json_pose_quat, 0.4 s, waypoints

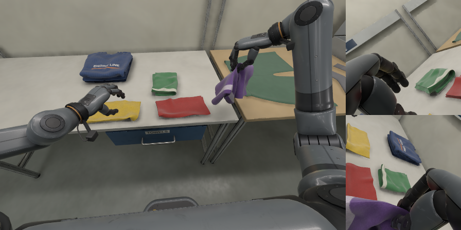R 564 -292 1078, 8 9 -99, 60 79 12, 1, tips 20 31 123, 24 50 125, 6 48 125, -13 48 121. L 487 178 996, 51 -25 -82, -74 36 -57, 44, tips 17 -16 123, 26 -77 124, 6 -77 125, -15 -77 121. Base. Head -5 52. Camera 122 -6 1365, 61 -5 -79, -9 -100 0
{"right": {"position": [0.564, -0.292, 1.078], "rotation": [0.023, 0.319, 0.946, 0.053], "gripper": 0.001, "thumb": [0.020, 0.031, 0.123], "index": [0.024, 0.050, 0.125], "middle": [0.006, 0.048, 0.125], "ring": [-0.013, 0.048, 0.121]}, "left": {"position": [0.487, 0.178, 0.996], "rotation": [0.155, -0.507, 0.809, -0.254], "gripper": 0.044, "thumb": [0.017, -0.016, 0.123], "index": [0.026, -0.077, 0.124], "middle": [0.006, -0.077, 0.125], "ring": [-0.015, -0.077, 0.121]}, "base": [0.000, 0.000, 0.000], "head": [-0.086, 0.909]}

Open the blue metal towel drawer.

{"right": {"position": [0.566, -0.292, 1.077], "rotation": [0.021, 0.318, 0.946, 0.052], "gripper": 0.000, "thumb": [0.023, 0.071, 0.103], "index": [0.022, 0.024, 0.110], "middle": [0.006, 0.035, 0.117], "ring": [-0.012, 0.048, 0.121]}, "left": {"position": [0.489, 0.179, 0.995], "rotation": [0.154, -0.507, 0.809, -0.253], "thumb": [0.017, -0.016, 0.124], "index": [0.027, -0.077, 0.124], "middle": [0.006, -0.077, 0.124], "ring": [-0.016, -0.077, 0.121]}, "base": [-0.020, 0.000, -0.003]}
